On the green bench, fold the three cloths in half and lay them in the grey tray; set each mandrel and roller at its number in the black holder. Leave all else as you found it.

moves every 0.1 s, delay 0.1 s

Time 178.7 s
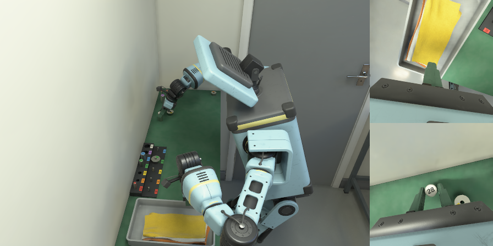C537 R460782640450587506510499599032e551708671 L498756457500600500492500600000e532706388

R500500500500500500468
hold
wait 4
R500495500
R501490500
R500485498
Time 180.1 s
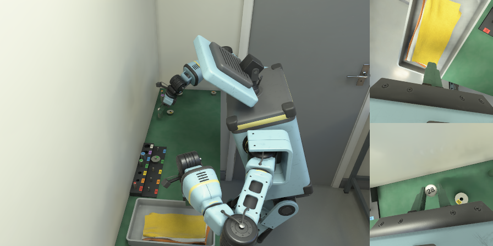C537 R460772637451587506510499599027e551706671 L498756457500600500492500600000e532706388

R499484469
R497487465
R496491462e474493489
R495494459e469493485
R495496457e467495482
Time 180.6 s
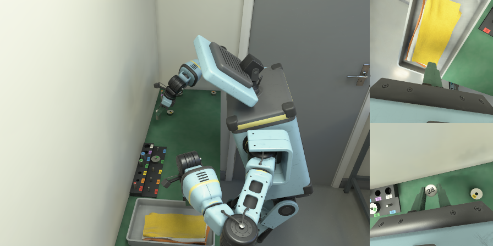C537 R458764617450586506511499599027e537702665 L498756457500600500492500600000e532706388

R495498456e466497480
R495497456
R495498457
R493497459
R492501463
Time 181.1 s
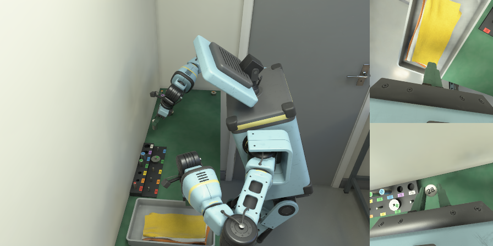C537 R455763595450586507511499599027e522701656 L498756457500600500492500600000e532706388

R490505469
R488508475
R487510481
R488512486
R491513491
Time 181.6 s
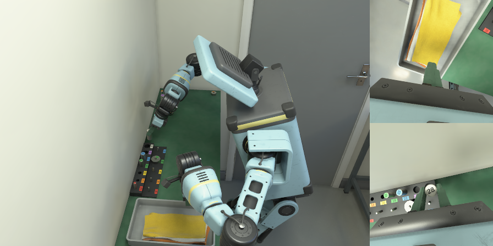C537 R448767579450586507511499599027e509705641 L498756457500600500492500600000e532706388

R493511494
R496510497
R499508498e498501497
R500504500
hold
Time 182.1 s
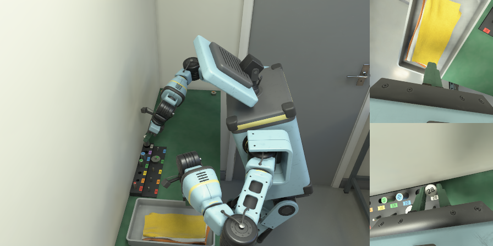C537 R445773576450586506510499599027e507707639 L498756457500600500492500600000e532706388

R500499500500500499500
R500499500
hold
hold
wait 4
R500501500
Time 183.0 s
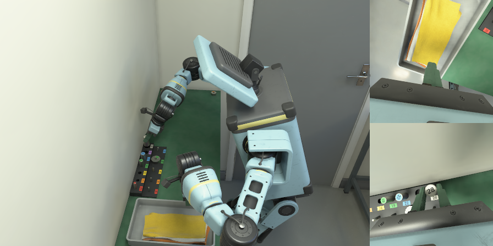C537 R445773576451587506510499599027e507707639 L498756457500600500492500600000e532706388

R500503500
R501504500
R501503500
R501503500
R500502500
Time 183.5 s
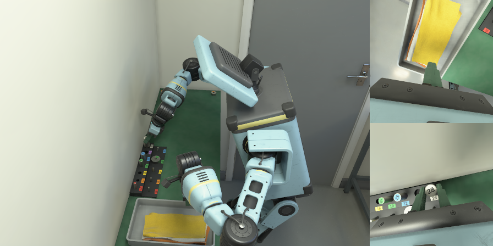C537 R445775576451587506510499599027e507707639 L498756457500600500492500600000e532706388

R500502500
R500502500
hold
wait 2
R501500500
R500502500
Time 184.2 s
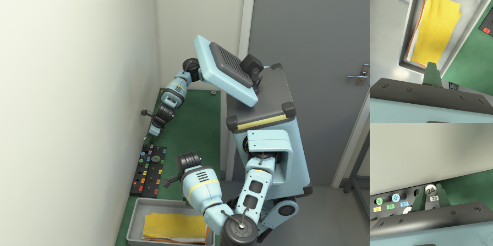C537 R445776576451587506510499599027e506708639 L498756457500600500492500600000e532706388

R500504500
R500505500
R500505500
R500505500
R500504500
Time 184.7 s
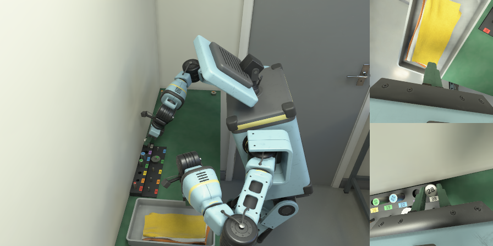C537 R445779577451587506510499599027e506710638 L498756457500600500492500600000e532706388

R500502500
hold
hold
R500501500500500500510
hold
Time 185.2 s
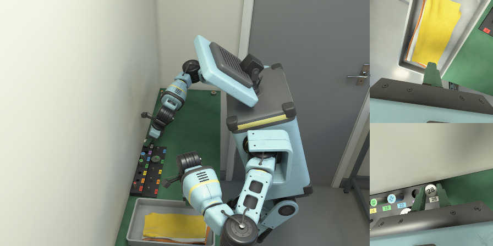C537 R445780577450587506510499599029e506710638 L498756457500600500492500600000e532706388

hold
hold
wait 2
R501494500
R501488500
R501484502
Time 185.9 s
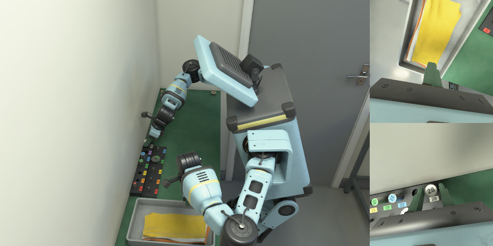C537 R446778576450587506510499599037e506710638 L498756457500600500492500600000e532706388

R502483505
R506482510
R509483515
R512485522
R514489528500500500503
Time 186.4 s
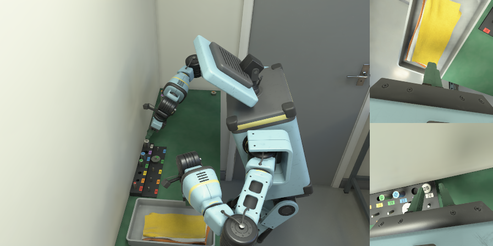C537 R450768583450587506510499599037e512704646 L498756457500600500492500600000e532706388

R514492534
R513495538500500500505e530495528
R513498542e534496528
R513500544500500500503e537499527
R513501544
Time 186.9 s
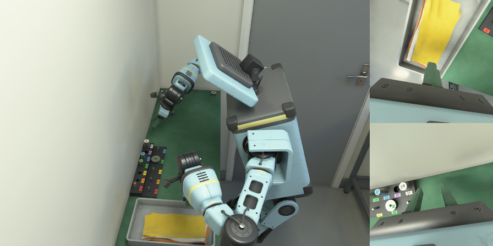C537 R457766602450587506510499599047e525702658 L498756457500600500492500600000e532706388

R512500544500500500503
R512499544
R512499544500500500503
R512500544
R512500544501501500504
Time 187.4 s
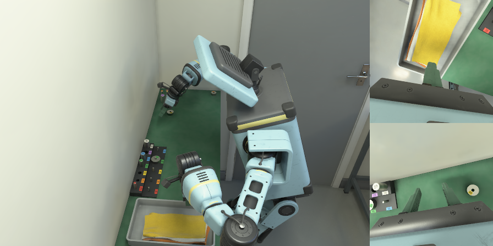C537 R464766626451587506510499600053e548704670 L498756457500600500492500600000e532706388

R511501542
R511503540500500501500
R510507535
R509511530
R507514523
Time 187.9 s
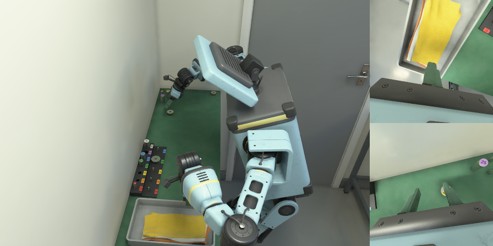C537 R471768648450586506510499599057e566706674 L499756457500600500492500600000e532706388

R506516518
R505515515
R503512512
R502507506
hold
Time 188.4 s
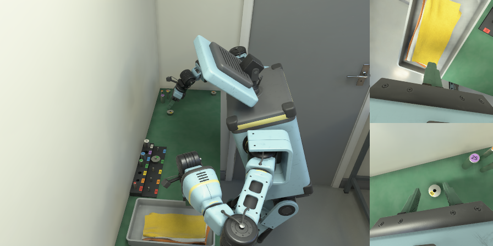C537 R474776656450586506510499599057e571707674 L498756457500600500492500600000e532706388

hold
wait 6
R500505501
R501509501
R501512501
R501513501
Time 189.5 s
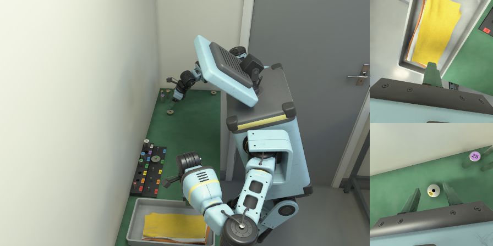C537 R474778656450586506510499599057e571708674 L498756457500600500492500600000e532706388

R501514501
R500514501
R500513500
R500512500
R500511500
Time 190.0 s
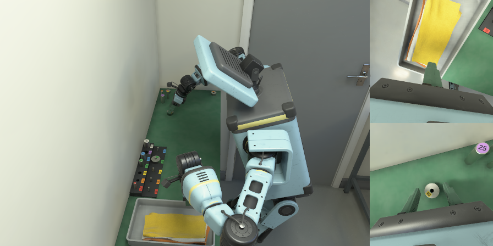C537 R474785657450586506510499599057e569709674 L498756457500600500492500600000e532706388

R500509500
R500505500
hold
hold
R500500500500500500487
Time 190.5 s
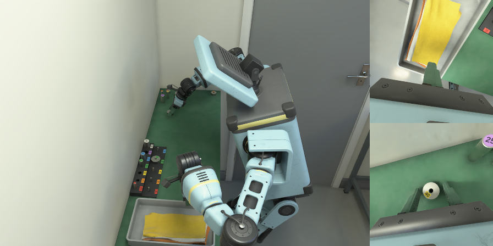C537 R474789657450586506510499599057e568709674 L498756457500600500492500600000e532706388

hold
hold
hold
R500500500500500500460
R500500500500500500460
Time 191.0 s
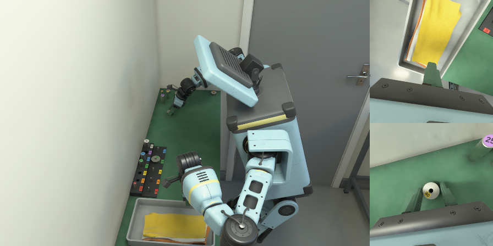C537 R474789657450586506510499599044e568709674 L498756457500600500492500600000e532706388

R500500500500500500490
R500500500500501500490
R500500500500501500490
hold
hold
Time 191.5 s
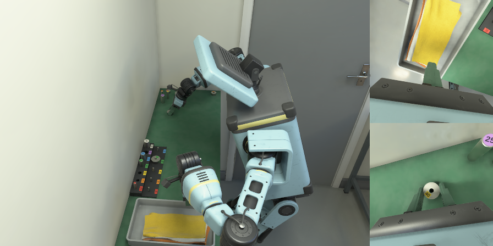C537 R474789657450586506511499599039e568709674 L498756457500600500492500600000e532706388

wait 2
R500495500
R500490500
R500486498
R500484495
R500482490
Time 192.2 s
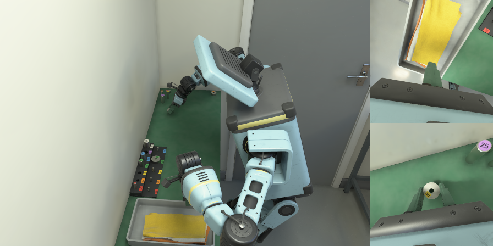C537 R474784656450586506511499599039e569708674 L498756457500600500492500600000e532706388

R499482484
R499483478
R498483473500499500500e490495500
R498486468
R497488465
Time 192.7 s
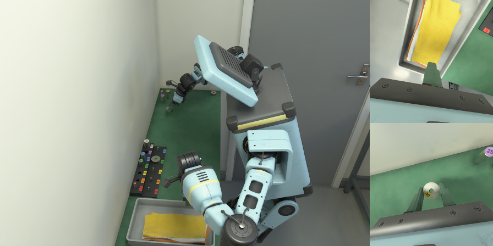C537 R473775645450586506510499599039e568707674 L498756457500600500492500600000e532706388

R497493461500500499500
R496495458
R495497456
R495498455
R495500454e460497486
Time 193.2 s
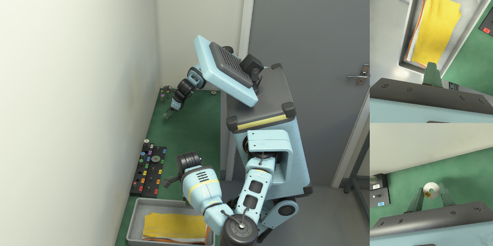C537 R471772623450587507511499599039e553706672 L498756457500600500492500600000e532706388

R494499455e458496482
R494499455
R495500455
R495499455
R495498455
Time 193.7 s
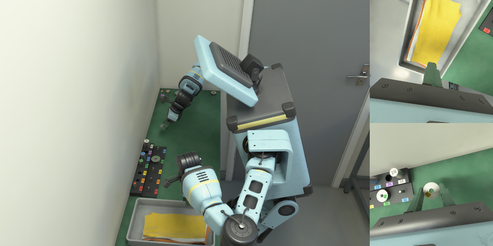C537 R466771595450586507511499599039e526706659 L498756457500600500492500600000e532706388

R496499455500500499500e463499469
R495499455e464498465
R494499455
R495499454
R496499455
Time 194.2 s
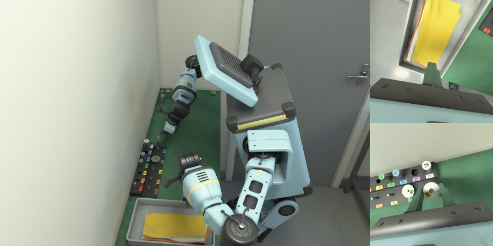C537 R463771572450587507511498599039e510706643 L498756457500600500492500600000e532706388

R495498455
R495499456
R495501458
R494503463
R493505467
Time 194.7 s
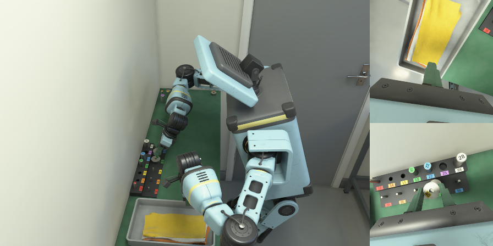C537 R460771549450587507511498599039e497708621 L498756457500600500492500600000e532706388

R493508473
R494511479
R495512486
R496511491
R497510496
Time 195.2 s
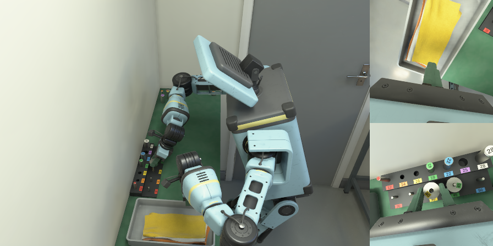C537 R456777537450586507511498599039e493712608 L498756457500600500492500600000e532706388

R499509498
R500505499
hold
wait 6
R500502500
R500504500
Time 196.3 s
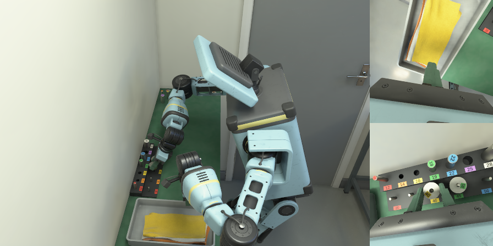C537 R456780536450586507511499599039e493715606 L498756457500600500492500600000e532706388

R500504500
R500502500
R500502500
R500503500
R500503501
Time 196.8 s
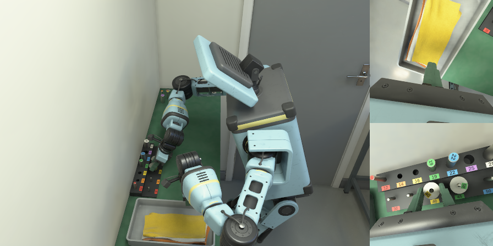C537 R456782536450586507511499599039e493716606 L498756457500600500492500600000e532706388

R500503501
R500502501
R500502501
hold
hold
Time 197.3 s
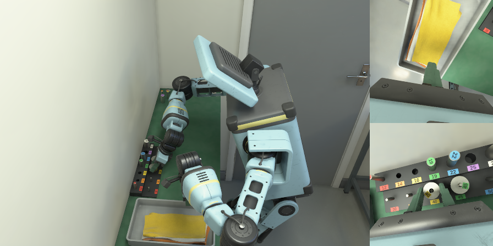C537 R456783536450586506510499599039e494716606 L498756457500600500492500600000e532706388

hold
R500501501
R500503501
R500504501
R500505501
R500505501
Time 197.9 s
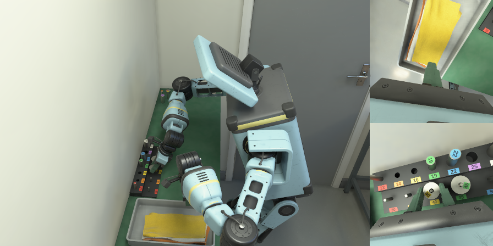C537 R456785536450586506510499599039e494718606 L498756457500600500492500600000e532706388

R500505501
R500505501
R500504501
hold
hold
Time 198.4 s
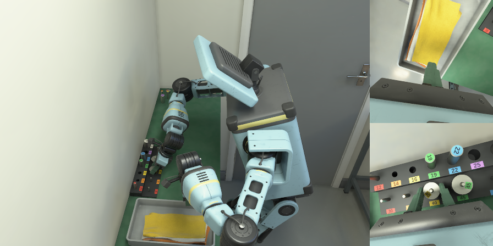C537 R456787536450586506510499599039e494719605 L498756457500600500492500600000e532706388

R500501501500500499510
hold
hold
hold
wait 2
R500494500
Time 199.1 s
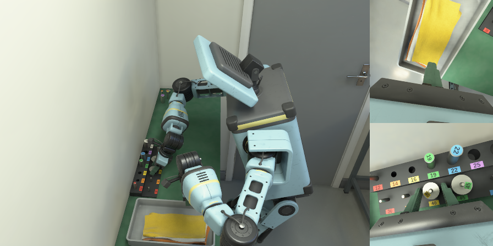C537 R456787536451587506510499599049e494719605 L498756457500600500492500600000e532706388

R500487500
R500482501
R501480503
R502477506500501500500
R504475510
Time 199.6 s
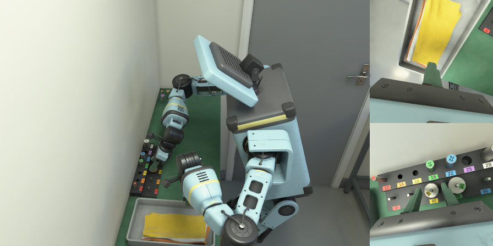C537 R456779537451587506511499599049e494715607 L498756457500600500492500600000e532706388

R505472514500502500500
R506473518500502500500
R505476522500502500500
R504480527500502500500
R504487534501503500500
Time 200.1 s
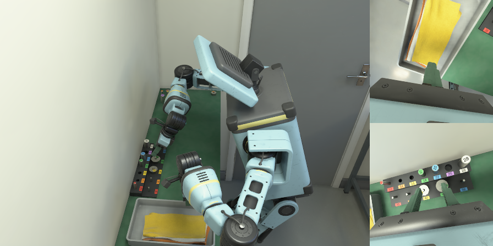C537 R459765547451587508514499599049e495706616 L498756457500600500492500600000e532706388

R503492540501503500497
R503497544500503500500
R502499546500503500500
R502500547500503500500e524496538
R502500547500502500500e527496537
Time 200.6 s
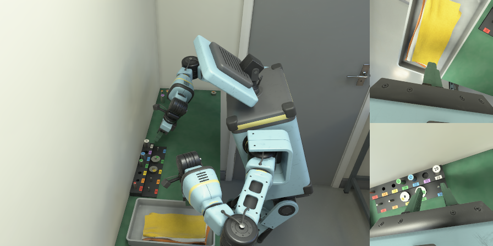C537 R461762570451586511519499598046e504703635 L498756457500600500492500600000e532706388

R502500547500502500500e530498536
R502500547500503500497
R502501547500503500500
R502501547501503500500
R502500546501503500500
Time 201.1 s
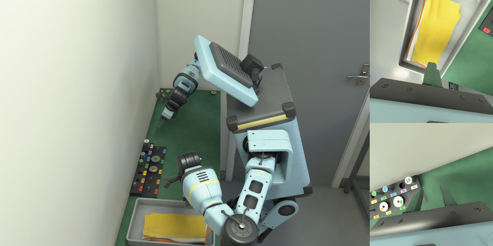C537 R463762596452587513524499597043e521703655 L498756457500600500492500600000e532706388

R502499547500503500500
R502499547500503500500
R502500547500503501497
R502500546500503501500e534499515
R502500547500503500497
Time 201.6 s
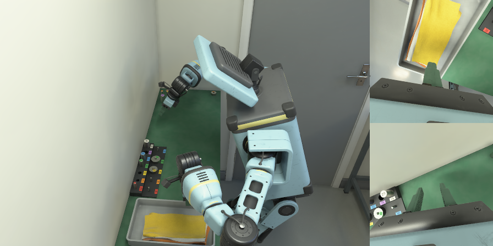C537 R465762622452586515529499596040e541704667 L498756457500600500492500600000e532706388

R501499547500502500500
R502500547500502500500
R502500547500503500500
R502500547501503500500
R502499546501503500497
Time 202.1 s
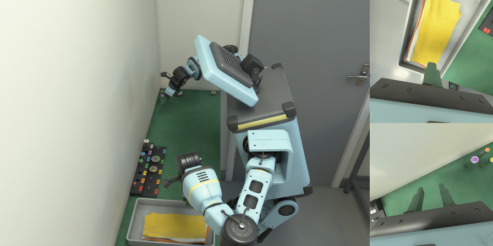C537 R466762648453587518534499594039e558705673 L498756457500600500492500600000e532706388

R502499547500503501500
R502500547500503501500
R502500547500503500500
R502500546500503500500
R502501545501503500500
